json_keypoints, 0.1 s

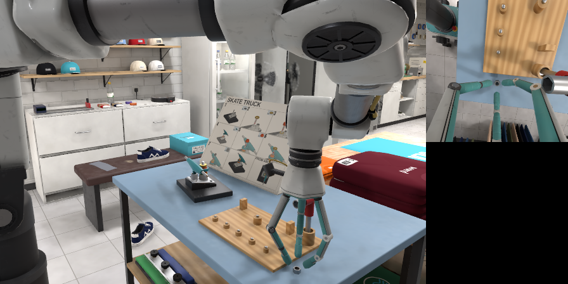R 495 -280 34, 0 0 -100, 95 -32 0, 26, tips 0 -19 199, 17 10 200, -17 9 200. Base. Camera 28 -695 437, 52 82 -25, 84 -54 0
{"arm": {"points": [495.4, -280.1, 154.2, 473.5, -272.1, 34.2, 517.3, -287.0, 34.2], "thumb": [0.0, -19.4, 199.1], "index": [16.9, 9.8, 199.6], "middle": [-17.2, 9.3, 199.7]}, "base": [0.0, 0.0, 0.000]}

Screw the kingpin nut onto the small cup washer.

{"arm": {"points": [495.8, -279.6, 138.7, 474.3, -270.2, 18.7, 517.3, -287.7, 18.6], "thumb": [0.0, -19.5, 199.1], "index": [16.8, 9.8, 199.6], "middle": [-17.2, 9.2, 199.8]}, "base": [-0.1, 0.0, 0.000]}
